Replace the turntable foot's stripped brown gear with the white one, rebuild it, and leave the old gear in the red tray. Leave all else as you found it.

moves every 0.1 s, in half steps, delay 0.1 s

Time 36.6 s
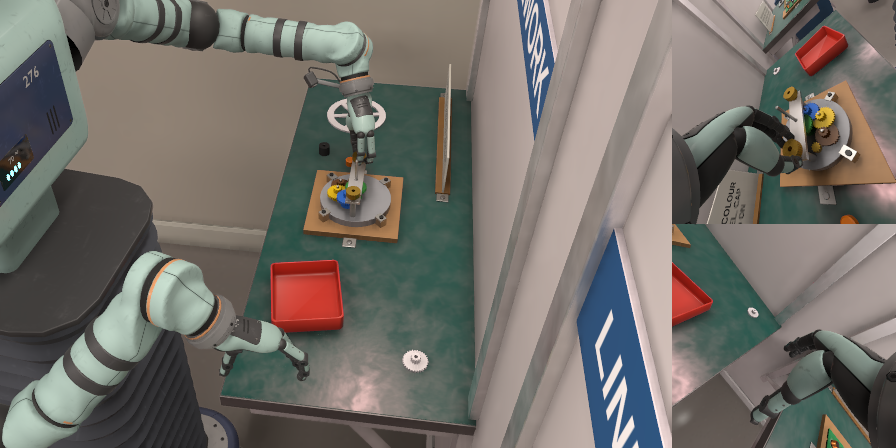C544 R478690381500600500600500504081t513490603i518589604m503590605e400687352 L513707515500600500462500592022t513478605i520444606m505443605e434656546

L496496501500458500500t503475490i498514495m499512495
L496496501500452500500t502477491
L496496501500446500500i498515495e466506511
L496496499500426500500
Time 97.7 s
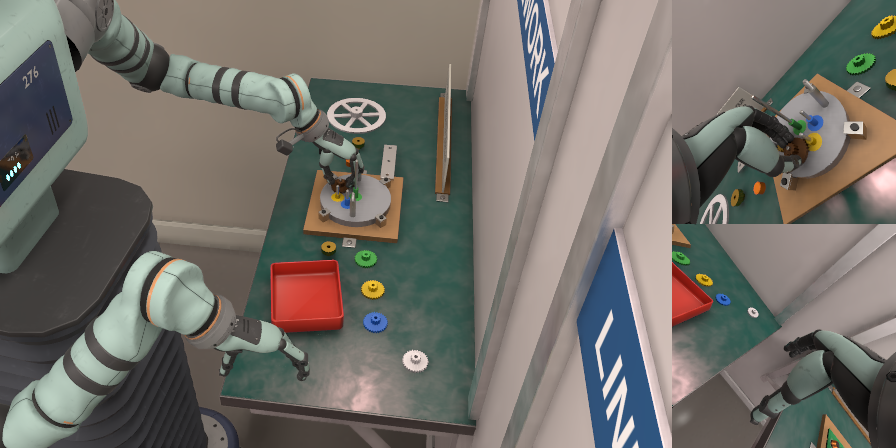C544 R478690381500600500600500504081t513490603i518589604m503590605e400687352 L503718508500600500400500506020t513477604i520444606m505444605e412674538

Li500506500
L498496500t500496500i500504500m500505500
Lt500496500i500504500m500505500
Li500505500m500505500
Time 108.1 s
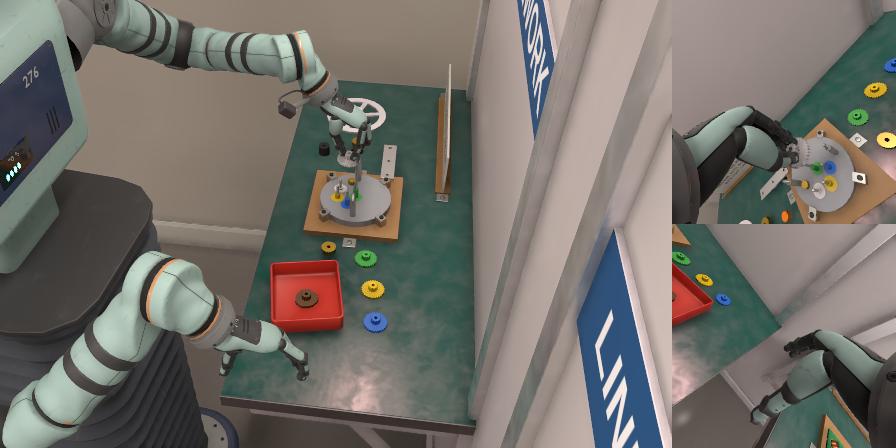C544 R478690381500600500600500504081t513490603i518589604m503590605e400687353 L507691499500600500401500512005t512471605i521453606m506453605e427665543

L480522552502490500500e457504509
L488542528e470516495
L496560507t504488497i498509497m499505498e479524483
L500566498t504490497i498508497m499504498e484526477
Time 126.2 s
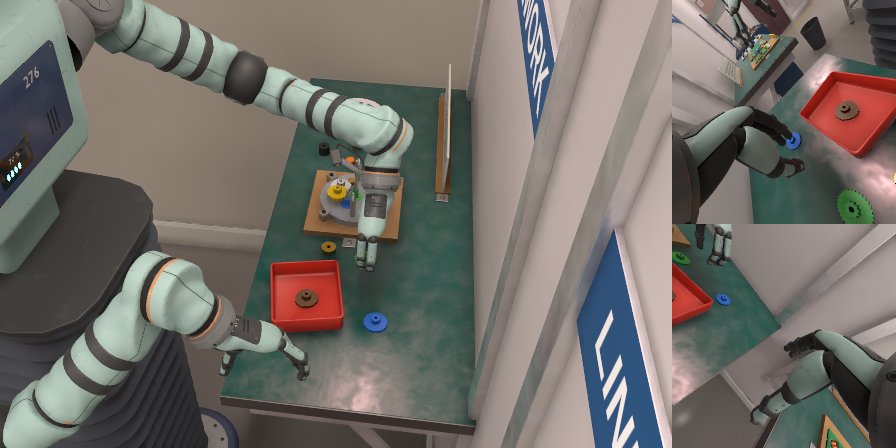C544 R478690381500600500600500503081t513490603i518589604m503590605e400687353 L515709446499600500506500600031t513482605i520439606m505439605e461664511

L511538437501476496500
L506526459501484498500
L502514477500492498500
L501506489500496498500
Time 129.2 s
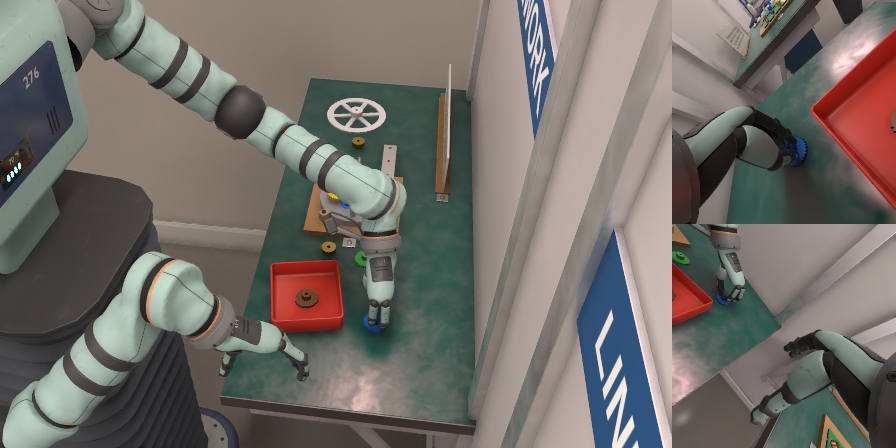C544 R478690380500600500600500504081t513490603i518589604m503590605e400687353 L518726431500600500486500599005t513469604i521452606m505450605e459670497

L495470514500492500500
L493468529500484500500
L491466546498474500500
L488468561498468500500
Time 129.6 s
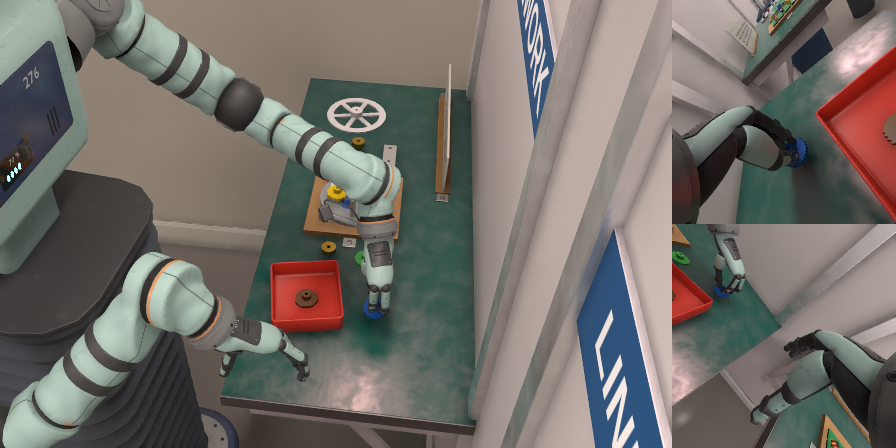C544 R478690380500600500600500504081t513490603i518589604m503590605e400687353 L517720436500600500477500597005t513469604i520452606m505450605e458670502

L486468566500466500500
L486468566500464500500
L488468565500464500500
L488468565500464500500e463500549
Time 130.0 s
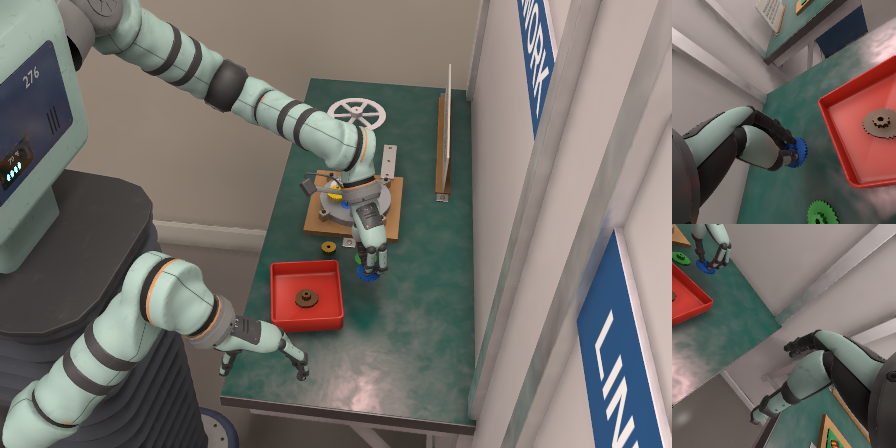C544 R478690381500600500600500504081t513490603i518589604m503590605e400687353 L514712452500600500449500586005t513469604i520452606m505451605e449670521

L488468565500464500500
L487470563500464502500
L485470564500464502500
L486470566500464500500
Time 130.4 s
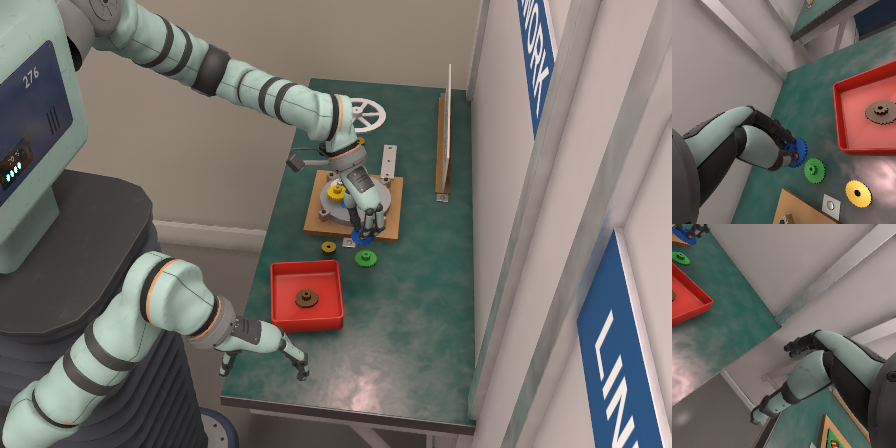C544 R478690381500600500600500504081t513490603i518589604m503590605e400687353 L512706465500600500429500571005t513469604i520452606m505451605e443670528

L487472563500464500500t500489497i498508497
L487476563502464500500
L487480563502464500500
L488486565500464500500e462500522
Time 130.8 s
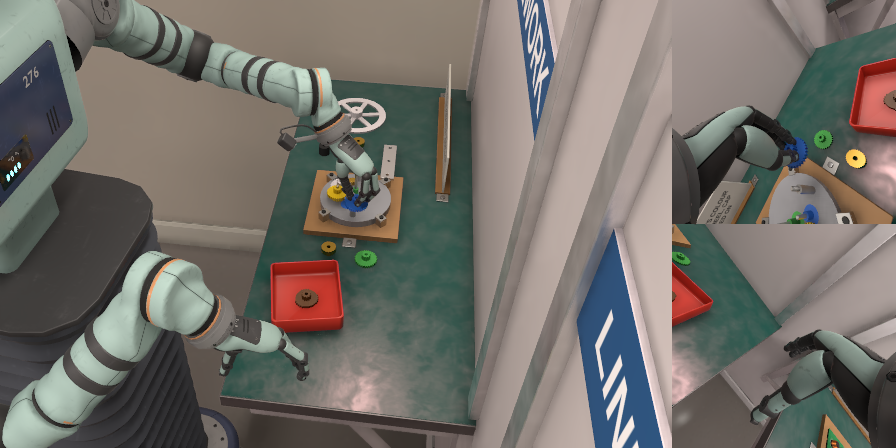C544 R478690381500600500600500504081t513490603i518589604m503590605e400687353 L510701480500600500412500548005t512470605i520453606m505451605e434667537

L488492565500464500500e461502516
L487500561500464500500
L487508549502472500500t502488495i499507497
L490516535502480501500
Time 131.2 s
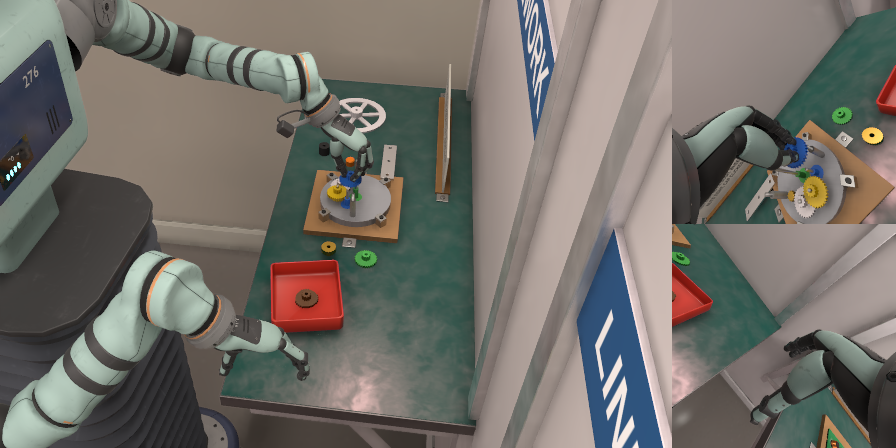C544 R478690381500600500600500504081t513490603i518589604m503590605e400687353 L507701494500600499403500523005t512470605i520453606m505451605e426667542

L496522517
L499528502500496500500
L498524499
L498516499
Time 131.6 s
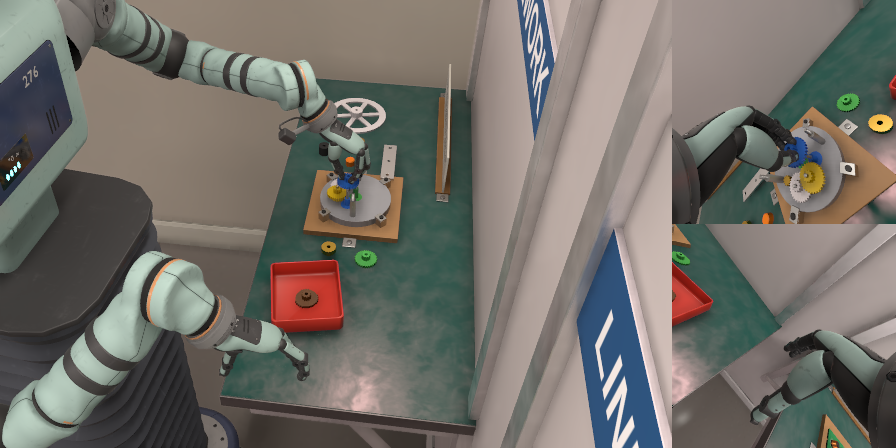C544 R478690381500600500600500503081t513490603i518589604m503590605e400687352 L507707497500600500401500516005t513469604i520453605m505451605e422669541

L498508499
L498502499
hold
hold
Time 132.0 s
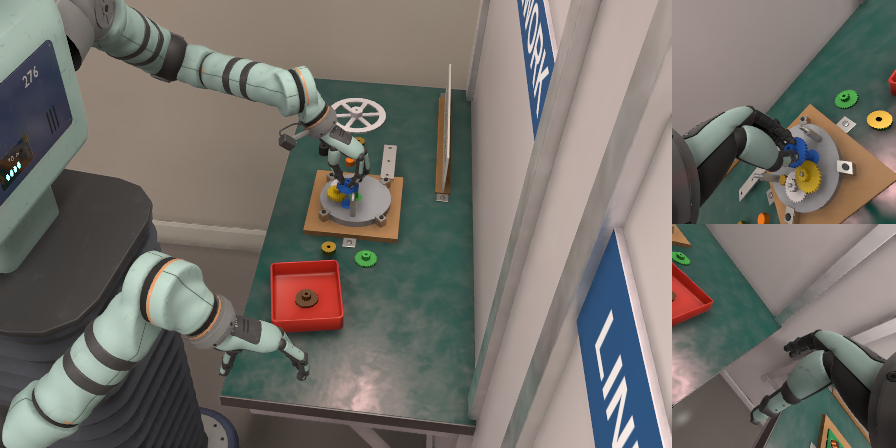C544 R478690381500600500600500504081t513490603i518589604m503590605e400687352 L507709497500600500401500516005t513470604i520453605m505451605e421670540

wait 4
L497498497
L497500495
L497502495
L497506497
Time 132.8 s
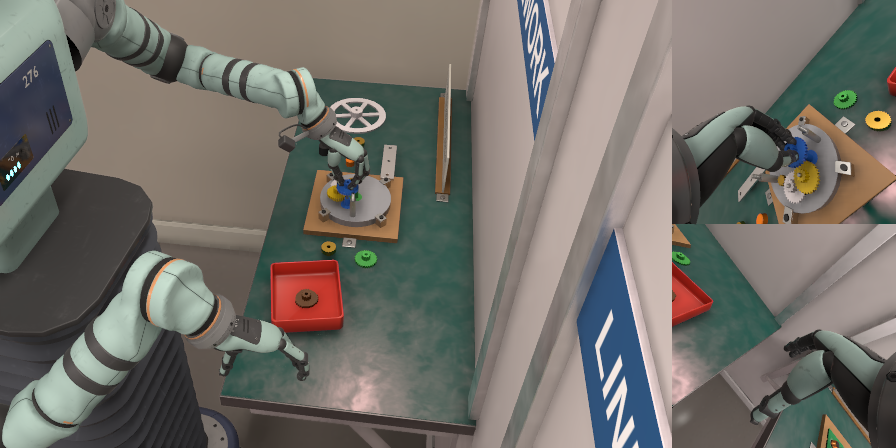C544 R478690381500600500600500504081t513490603i518589604m503590605e400687352 L506709496500600500401500516005t513469604i520453605m505451605e421670540

L498508499
L498506500
L498502499
hold
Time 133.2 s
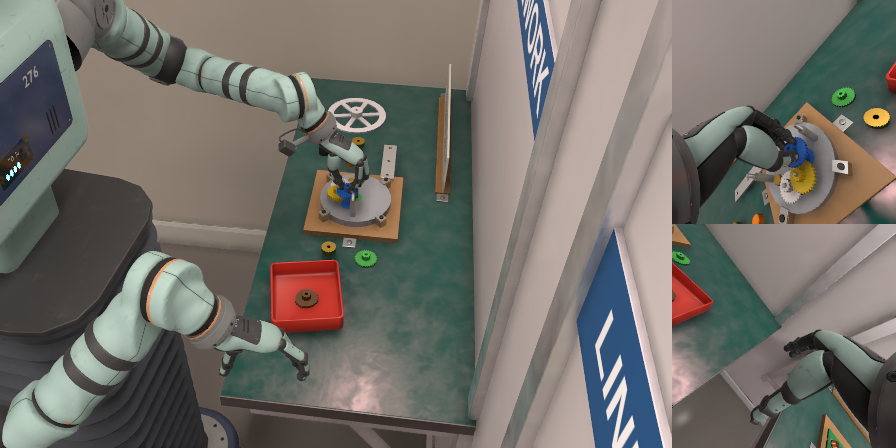C544 R478690381500600500600500504081t513490603i518589604m503590605e400687352 L506712497500600500401500516005t513470604i520453605m505451605e421671539

L498496499
hold
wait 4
L497496497
hold
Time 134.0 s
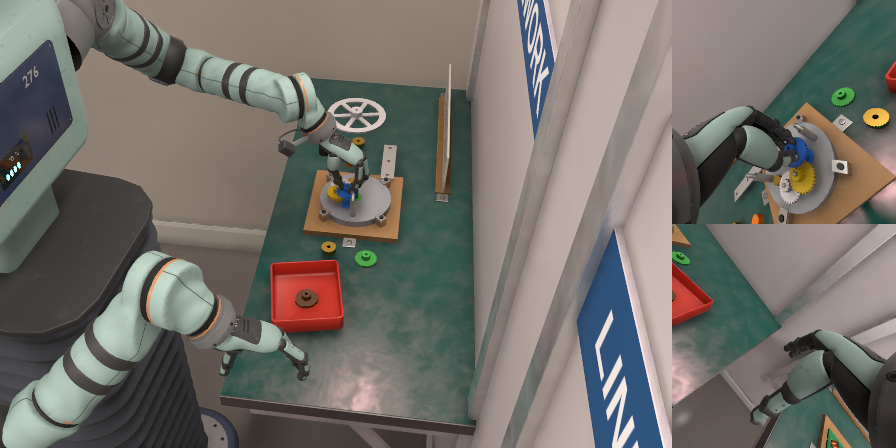C544 R478690381500600500600500504081t513490603i518589604m503590605e400687352 L506712496500600500401500516005t513469604i520453605m505451605e421671539

hold
L498506499
L498514499
L498514499
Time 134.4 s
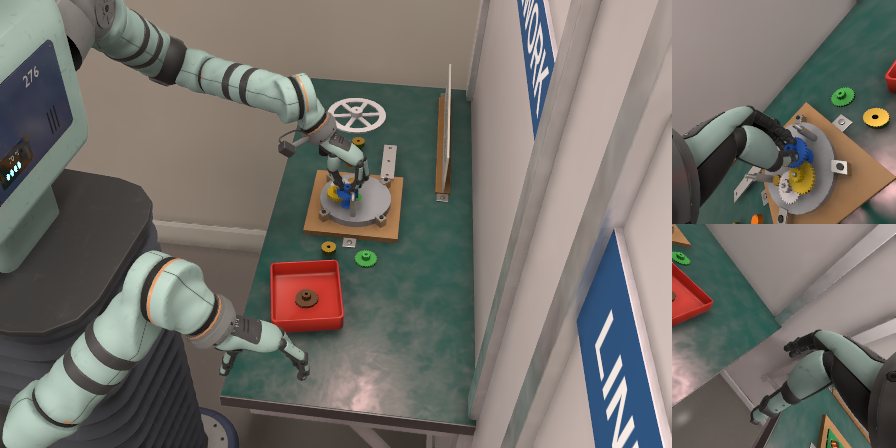C544 R478690381500600500600500504081t513490603i518589604m503590605e400687352 L506712496500600500401500516005t513469604i520453605m505451605e420671539

L498508499
L498502499
hold
hold
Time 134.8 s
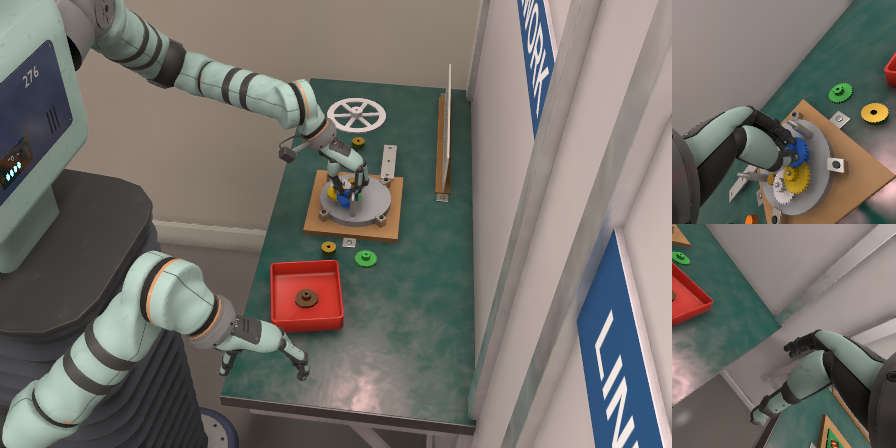C544 R478690381500600500600500504081t513490603i518589604m503590605e400687352 L506715496500600500401500516005t513469604i520453605m505451605e420672538

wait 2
Lt500494499i499504499m500503499
Lt499500500i500501500m500501500
Lt500501500i500499500m500499500
Lt501501500i500498500m500498500
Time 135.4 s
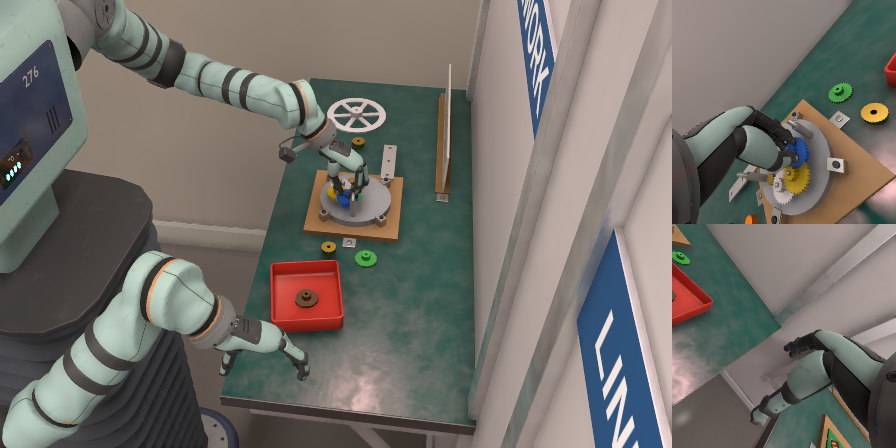C544 R478690381500600500600500504081t513490603i518589604m503590605e400687352 L506715496500600500401500516007t512471605i520452606m505450605e420672538

Lt501501500i500497500m500497500
L498490499t501502500i500497500m500497500
L498478499t500508500i500491500m500491500
L498464499t500510500i500489500m500491500
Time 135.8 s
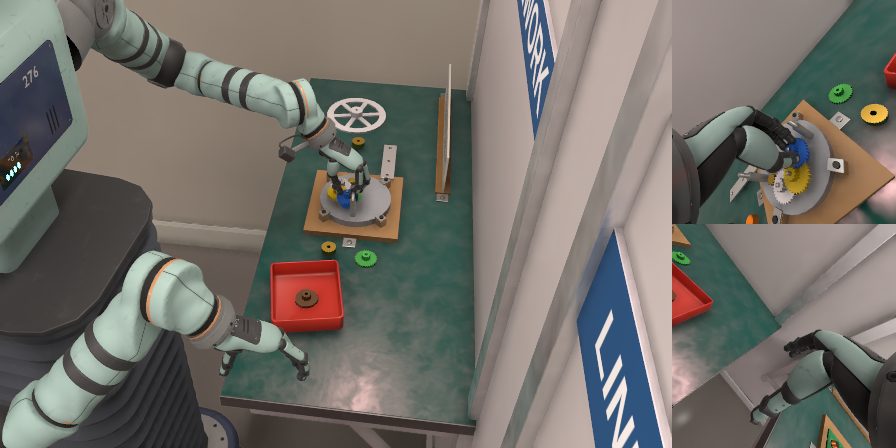C544 R478690381500600500600500504081t513490603i518589604m503590605e400687352 L506714496500600500401500516012t513473605i520449606m505447605e420672538

L498454499
L499448496m501497500
L505454480
L510466458
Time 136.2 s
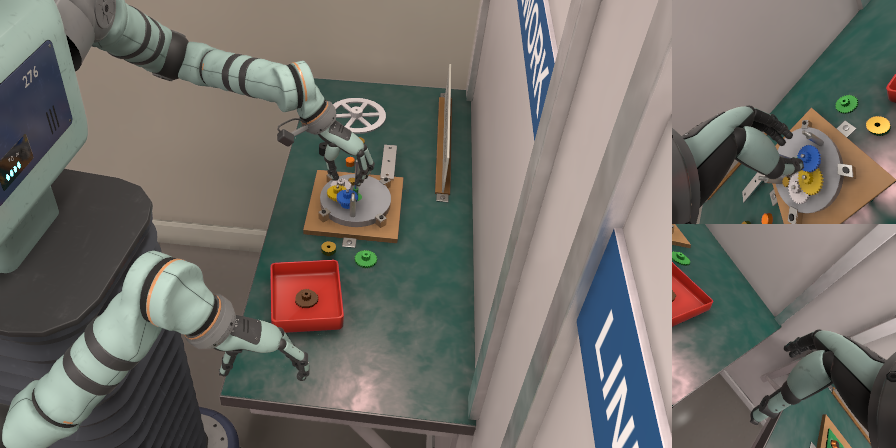C544 R478690381500600500600500503081t513490603i518589604m503590605e400687352 L507704495500600500401500516030t513482605i520439606m505439605e424669540

L516484434500498500500t500501500
L521506418
L523530410500496500500
L523546412
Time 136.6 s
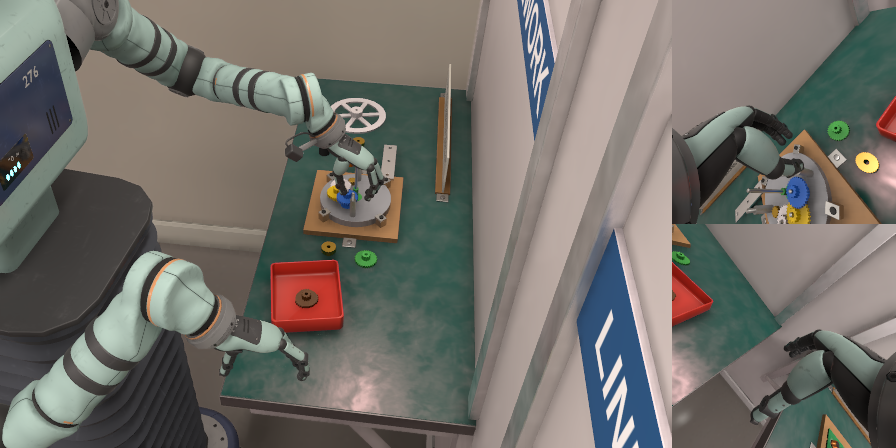C544 R478690381500600500600500503081t513490603i518589604m503590605e400687352 L511704481500600500401500514031t512482605i520439606m506439605e431673533

L517554430500498498500
L510556450
L504542474
L500524494
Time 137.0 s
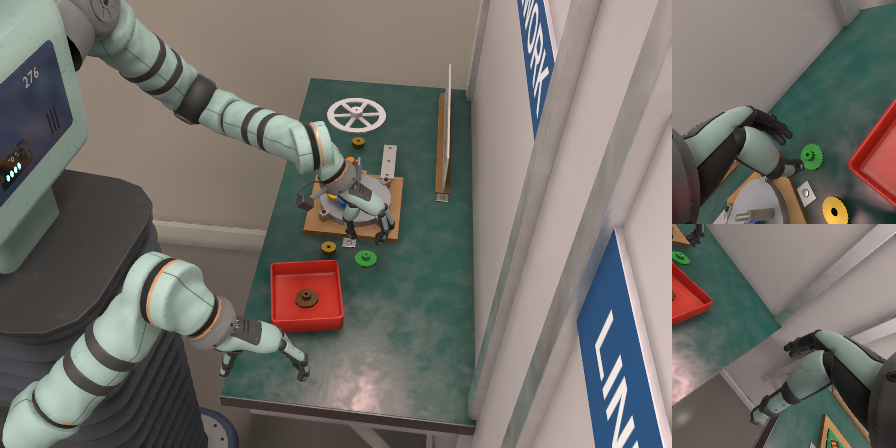C544 R478690380500600500600500504081t513490603i518589604m503590605e400687353 L515716466500600500401500513031t512482605i520439606m506439605e436679519

L498510500
L496502501
hold
hold
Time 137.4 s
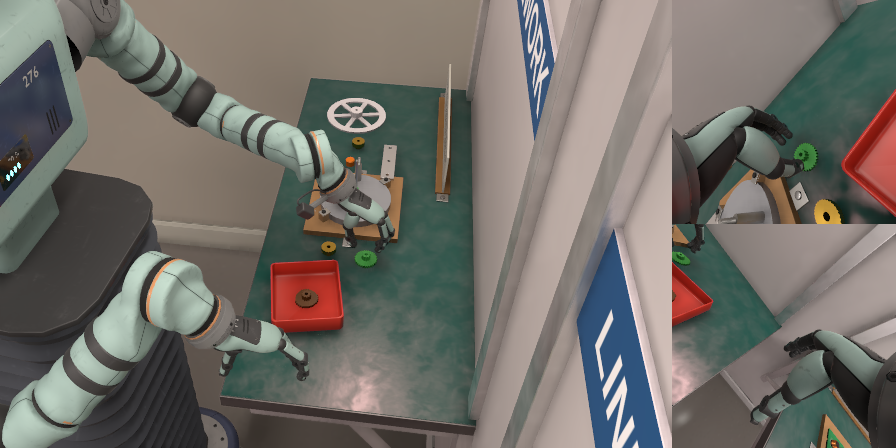C544 R478690381500600500600500504081t513490603i518589604m503590605e400687353 L515719466500600500401500513031t512482605i520439606m506439605e436680518

hold
L499514502t500495500i500506500m500505500
L499530504
L499528502t500495500i500506500m500505500
L498520500t500495500i500506500m500506500
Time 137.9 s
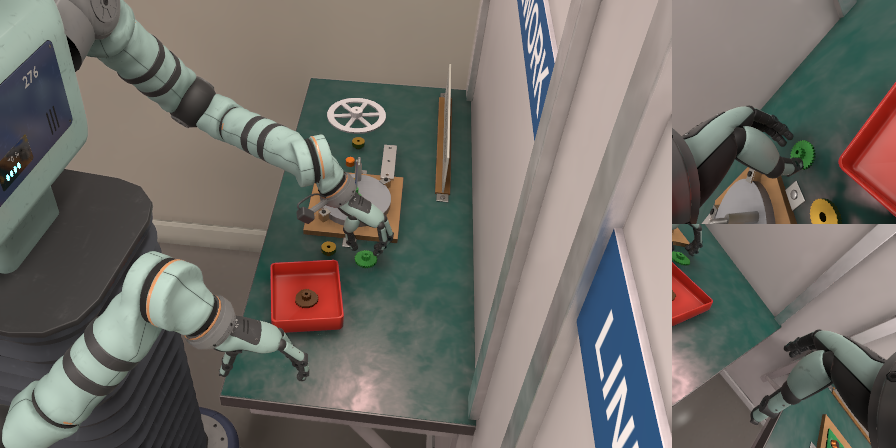C544 R478690381500600500600500504081t513490603i518589604m503590605e400687352 L515723467500600500401500513025t513479605i520443606m506442605e435680518

L498512499t500496500i500506500m500505500
L498502499t500496500i500506500m500506500
Lt500495500i500507500m500506500
Lt500495500i500507500m500506500
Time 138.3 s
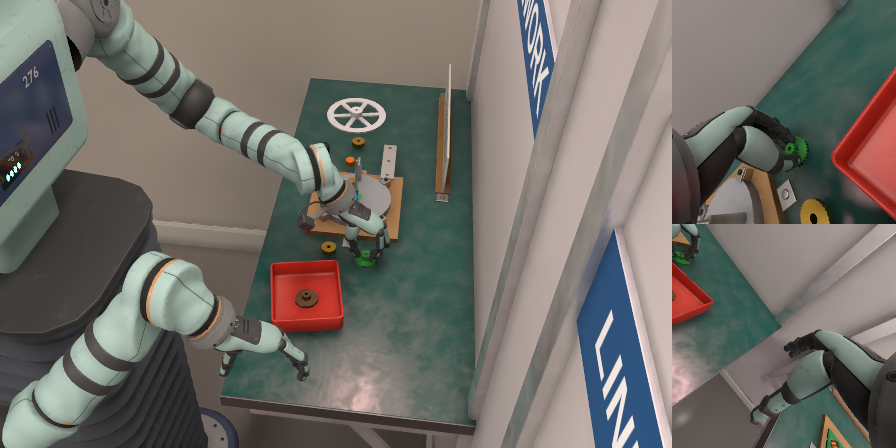C544 R478690381500600500600500504081t513490603i518589604m503590605e400687352 L515726467500600500401500513013t513475605i520449606m506448605e434680518

Lt500495500i500507500m500506500
Lt500497499i499503499m500502499
Lt501492497i498504498m499503498
Lt502487495i498505497m499504497
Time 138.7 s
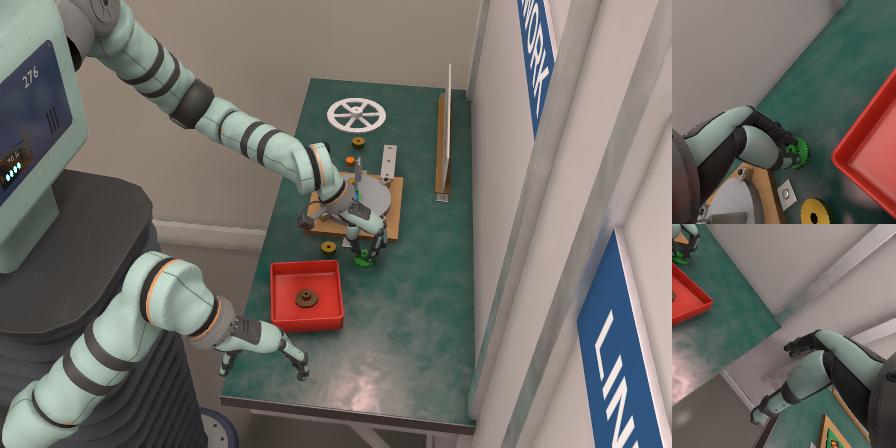C544 R478690381500600500600500504081t513490603i518589604m503590605e400687352 L515726467500600500401500513007t512473605i521454606m506453606e434680518

Lt502486495i498506497m499505497
L498494500
L498480500
L498462500i498507497
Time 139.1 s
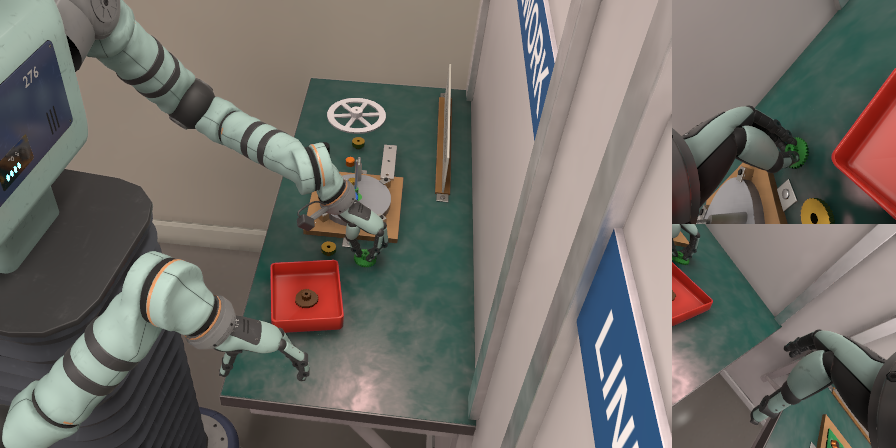C544 R478690381500600500600500504081t513490603i518589604m503590605e400687352 L515726467500600500401500513005t513471604i520454606m505453605e434680518

L497434505
L496410516
L494400533500502500500
L492402549500504500500
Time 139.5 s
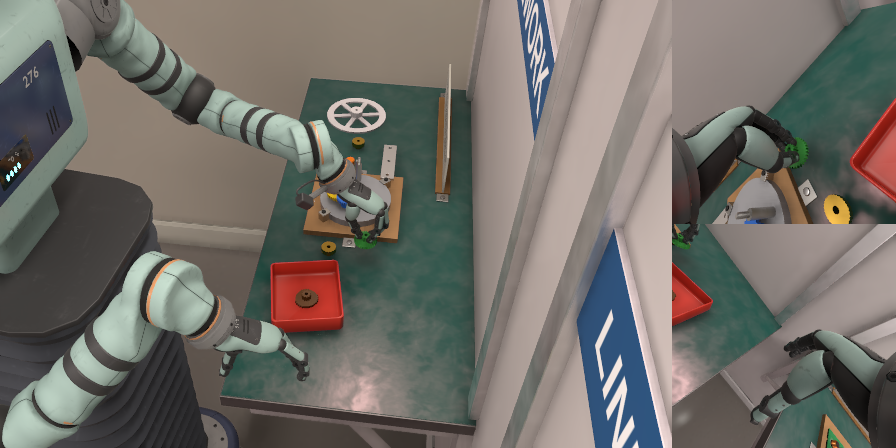C544 R478690381500600500600500504081t513490603i518589604m503590605e400687352 L515712469500600500401500513005t513471604i520453605m505452605e435679520

L490414568502506501500t501489497
L489430581502508501500
L487448588500508500500
L487466586500508500500
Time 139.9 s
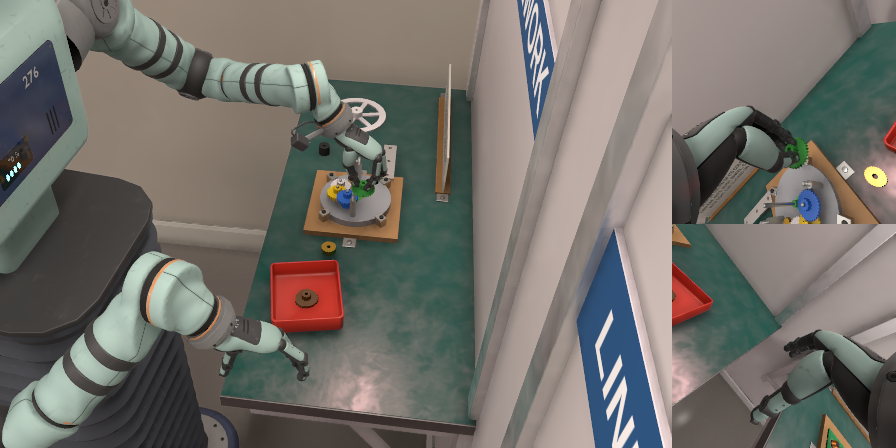C544 R478690381500600500600500504081t513490603i518589604m503590605e400687352 L513694483500600500401500517005t513471604i520454605m505453605e435671532

L489492573500506500500
L493514555500504500500
L495518536
L495512520
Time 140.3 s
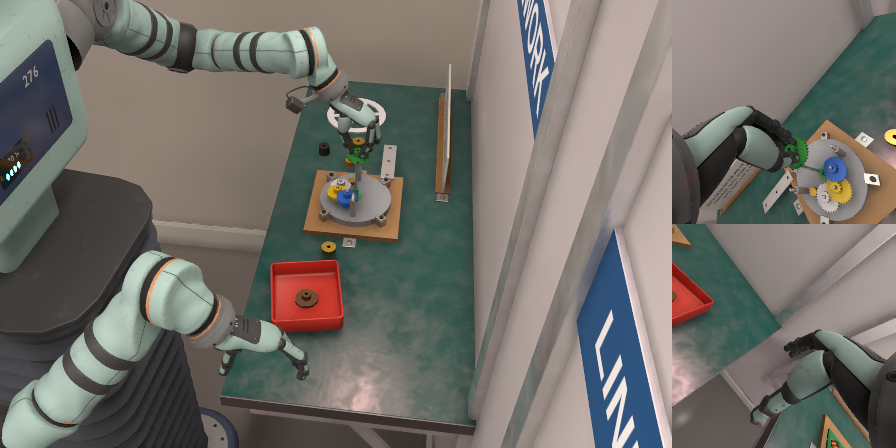C544 R478690381500600500600500504081t513490603i518589604m503590605e400687352 L511692499500600500402500522005t513471604i520454605m505453605e427666542

L496506509t500488496i499507498
hold
hold
L498496499500502500500
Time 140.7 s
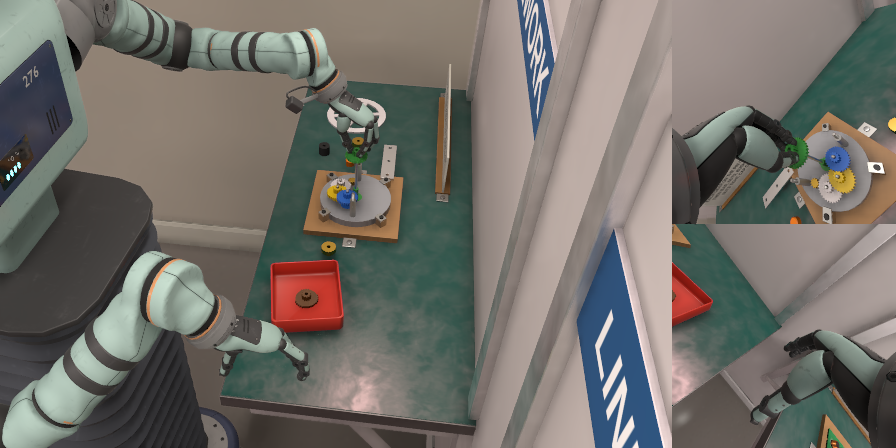C544 R478690381500600500600500504081t513490603i518589604m503590605e400687352 L511694502500600500402500522005t512471604i520454606m505452605e425666543

hold
hold
hold
L499498496
L499500496
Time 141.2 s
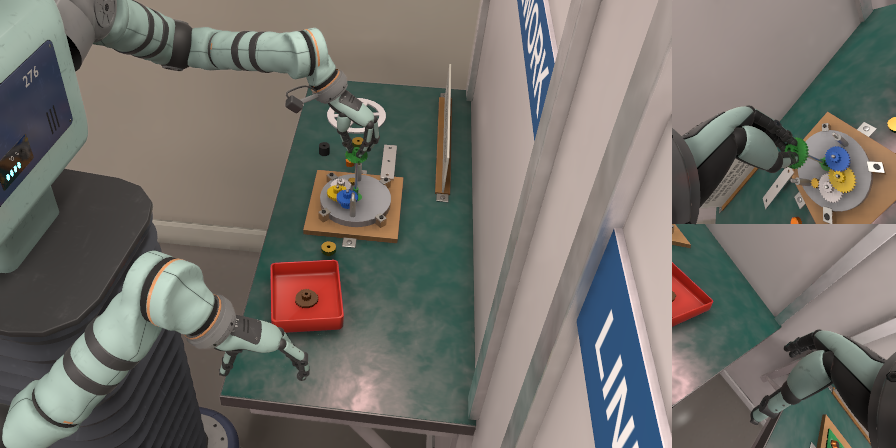C544 R478690381500600500600500504081t513490603i518589604m503590605e400687352 L511694502500600500403500523005t511471604i520454606m505452605e425665543

L497502497
L498506499
L498508499
L498506499
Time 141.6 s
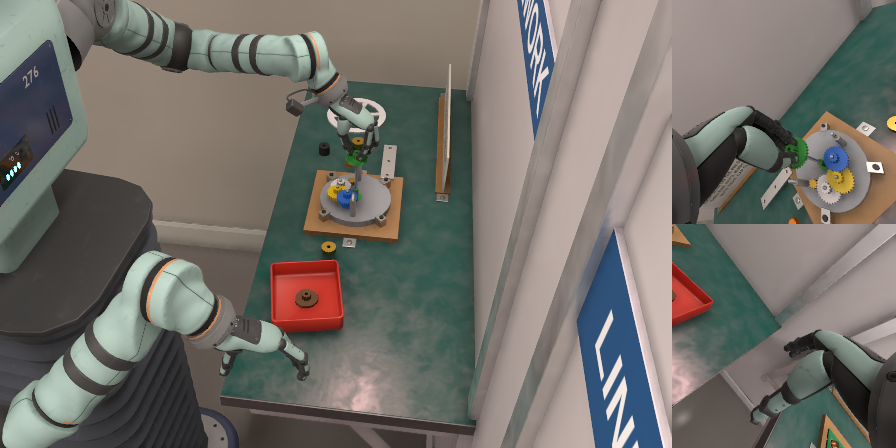C544 R478690381500600500600500504081t513490603i518589604m503590605e400687352 L511696502500600500403500523005t511471604i520454606m505452605e425666543

L498502499
hold
hold
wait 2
L498512499t503488496
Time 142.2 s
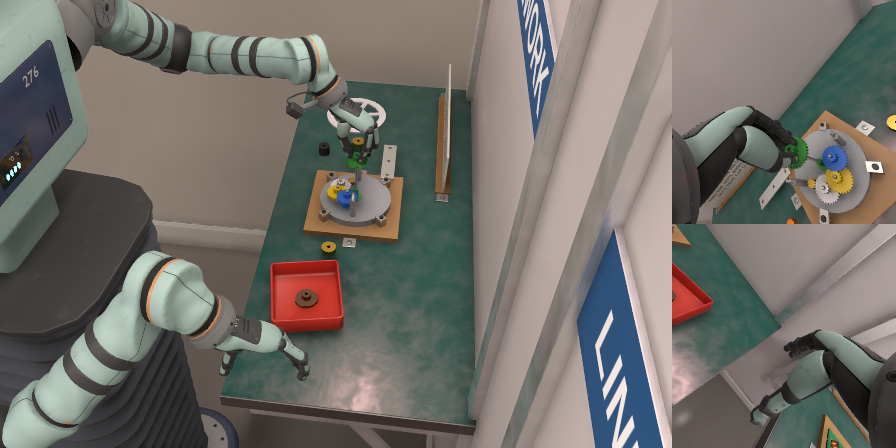C544 R478690381500600500600500504081t513490603i518589604m503590605e400687352 L511697502500600500403500523005t511471604i520454606m505452605e424667542

L498528499
L498538499
L498542499
L498542499
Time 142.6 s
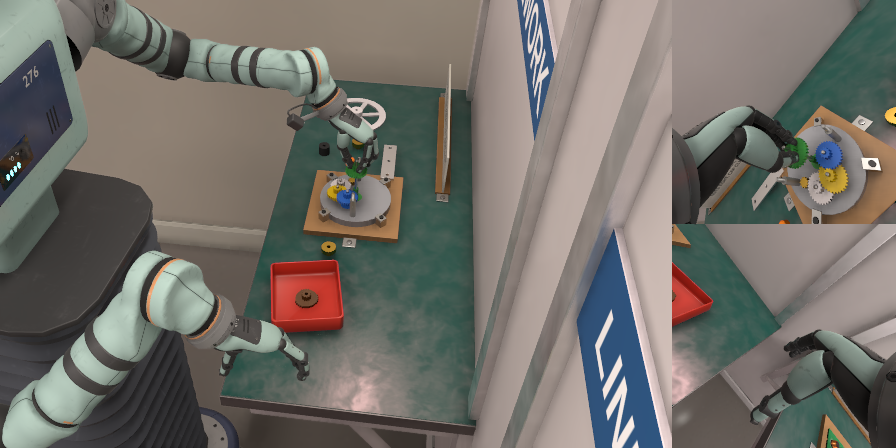C544 R478690381500600500600500504081t513490603i518589604m503590605e400687352 L511705502500600500403500523005t512471604i521454606m505452605e423669541

L498540499
L498530499
L498516499
L498506499
